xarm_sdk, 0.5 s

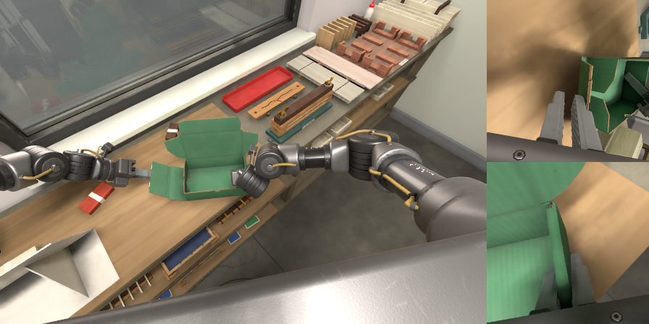R 540 -101 33, 62 -3 -79, -6 -100 0, 9. L 559 221 80, 13 -71 -69, -21 -70 68, 10. Base. Head -11 56. Camera 120 -14 737, 55 -10 -83, -18 -98 0
right.set_servo_cartesian([540.4, -100.5, 33.3, -179.7, -38.1, -3.6])
right.set_gripper_position(69)
left.set_servo_cartesian([559.3, 220.8, 79.6, 135.2, -13.9, -3.3])
left.set_gripper_position(80)
base.move(0.0, 0.0, 0.0)
head.move(-10.6, 55.9)

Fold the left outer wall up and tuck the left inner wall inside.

right.set_servo_cartesian([540.7, -100.2, 28.1, -180.4, -38.1, -3.0])
right.set_gripper_position(0)
left.set_servo_cartesian([555.1, 147.0, 107.9, 135.0, -13.9, -3.2])
left.set_gripper_position(81)
